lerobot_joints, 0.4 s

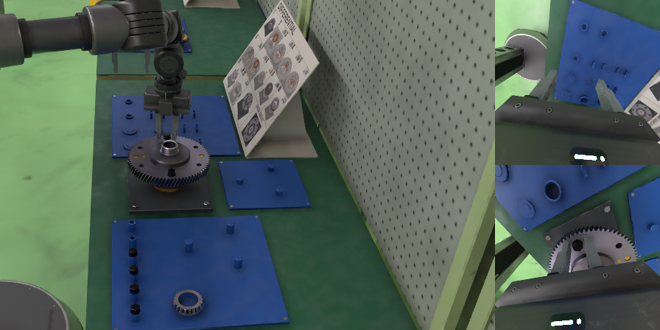R joints 94 -10 -116 75 -65 11 99, 514 40 103, 0 0 -100, 98 -22 0, 27. L joints 103 46 -113 124 -74 0 79, 431 300 160, 0 0 -100, 100 4 0, 75. Torso joints 784. Base. Camera 396 -1419 987, 19 81 -55, 98 -17 9
{"right_j1.pos": 94.5, "right_j2.pos": -9.9, "right_j3.pos": -115.6, "right_j4.pos": 75.3, "right_j5.pos": -65.3, "right_j6.pos": 10.7, "right_j7.pos": 99.4, "right_grip.pos": 24, "left_j1.pos": 102.6, "left_j2.pos": 45.5, "left_j3.pos": -113.0, "left_j4.pos": 124.2, "left_j5.pos": -73.6, "left_j6.pos": -0.2, "left_j7.pos": 79.3, "left_grip.pos": 68, "t1.pos": 784.3, "forward.pos": 0.0, "left.pos": 0.0, "turn_left.pos": 0.0}

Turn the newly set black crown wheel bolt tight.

{"right_j1.pos": 99.0, "right_j2.pos": -11.8, "right_j3.pos": -123.4, "right_j4.pos": 77.4, "right_j5.pos": -57.0, "right_j6.pos": 15.9, "right_j7.pos": 46.9, "right_grip.pos": 24, "left_j1.pos": 103.0, "left_j2.pos": 45.5, "left_j3.pos": -112.8, "left_j4.pos": 124.3, "left_j5.pos": -73.8, "left_j6.pos": 0.1, "left_j7.pos": 79.4, "left_grip.pos": 68, "t1.pos": 781.8, "forward.pos": 0.0, "left.pos": 0.0, "turn_left.pos": 0.0}
